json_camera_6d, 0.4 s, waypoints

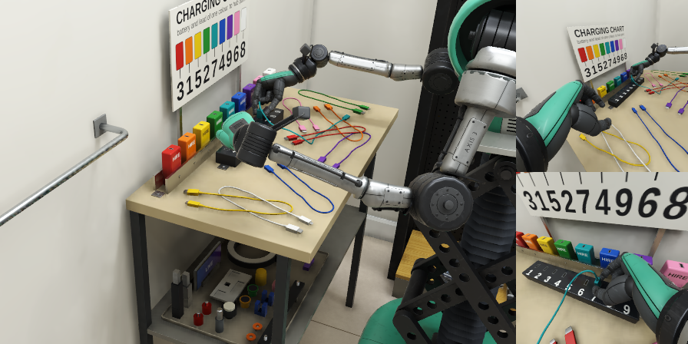R 10 -166 1681, -30 95 -13, -93 -26 24, 6, tips 19 34 124, 15 63 127, 7 45 62, -10 43 56, -22 42 51. L -11 -55 1263, 17 40 90, 52 74 -42, 14, tips 15 -26 125, 15 -67 125, 6 -44 75, -10 -40 66, -22 -39 59. Base. Camera 744, 4 -87 -50
{"right": {"position": [0.010, -0.166, 1.681], "rotation": [-0.197, -0.195, -0.961, -0.934, -0.262, 0.244], "gripper": 0.006, "thumb": [0.019, 0.034, 0.124], "index": [0.015, 0.063, 0.127], "middle": [0.007, 0.045, 0.062], "ring": [-0.010, 0.043, 0.056], "little": [-0.022, 0.042, 0.051]}, "left": {"position": [-0.011, -0.055, 1.263], "rotation": [0.840, -0.537, 0.081, 0.516, 0.745, -0.422], "gripper": 0.014, "thumb": [0.015, -0.026, 0.125], "index": [0.015, -0.067, 0.125], "middle": [0.006, -0.044, 0.075], "ring": [-0.010, -0.040, 0.066], "little": [-0.022, -0.039, 0.059]}, "base": [0.000, 0.000, 0.000]}

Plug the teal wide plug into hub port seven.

{"right": {"position": [0.022, -0.204, 1.677], "rotation": [-0.197, -0.195, -0.961, -0.933, -0.263, 0.244], "gripper": 0.014, "thumb": [0.016, 0.027, 0.124], "index": [0.015, 0.068, 0.125], "middle": [0.007, 0.045, 0.069], "ring": [-0.010, 0.041, 0.063], "little": [-0.021, 0.040, 0.057]}, "left": {"position": [-0.011, -0.055, 1.263], "rotation": [0.840, -0.536, 0.081, 0.516, 0.745, -0.423], "gripper": 0.014, "thumb": [0.015, -0.026, 0.124], "index": [0.015, -0.067, 0.125], "middle": [0.006, -0.043, 0.074], "ring": [-0.010, -0.040, 0.066], "little": [-0.021, -0.039, 0.059]}, "base": [0.000, 0.000, 0.000]}
